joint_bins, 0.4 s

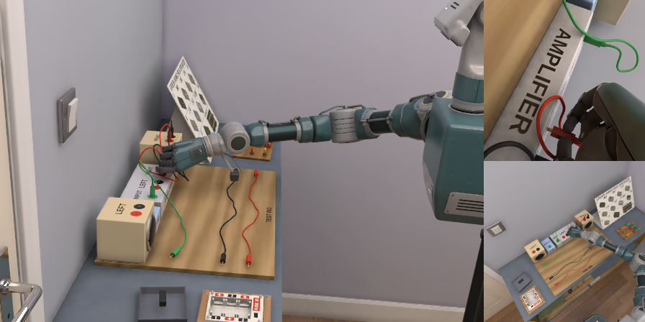R joints 56 48 -62 75 64 -13 -71, 766 -264 82, 88 -29 -39, 31 95 0, 0, tips 17 38 105, 18 60 108, 6 45 64, -10 42 57, -22 41 51. Torso joints 651. Base. Camera 378 1306 776, 10 -92 -38, -99 -13 6

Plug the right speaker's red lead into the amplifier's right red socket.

132 129 130 132 126 121 131 19 127 118 131 126 135 131 128 127 133 128 127 131 129 126 132 128 128 128 128
